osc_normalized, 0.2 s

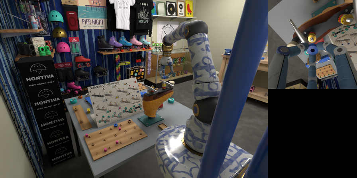R 527 -216 1094, 0 0 -100, 86 52 0, 22, tips 0 -18 146, 17 10 146, -16 10 146. Base. Camera -185 500 1424, 77 -49 -40, -53 -85 0

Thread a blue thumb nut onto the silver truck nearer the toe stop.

[-0.038, 0.016, -0.065, 0.000, 0.000, 0.000, 0.91, 0.000, 0.000, 0.000, 0.000, 0.000, 0.000, 0.000, 0.000, 0.000, 0.000, 0.000, 0.000]
